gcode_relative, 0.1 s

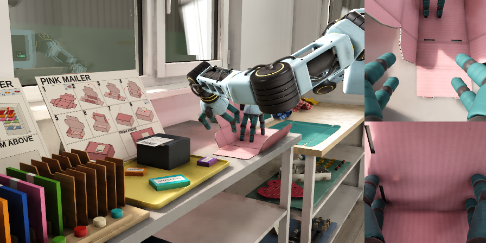R 462 -75 15, 0 0 -100, -8 100 0, 112, tips 19 -66 131, 19 66 132, -19 66 131, -19 -66 131. L 462 172 100, 5 -68 -73, -100 -8 0, 74, tips 18 46 131, 19 -45 131, -19 -45 131, -19 45 131. Base. Camera -120 1267 344, 55 -81 -19, -83 -56 0

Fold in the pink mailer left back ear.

T1 G91 G1 X0.0 Y0.0 Z0.0 A0.0 B0.0 C0.0 S101.1
T2 G91 G1 X2.0 Y-0.3 Z-14.5 A3.2 B0.2 C0.2 S75.2
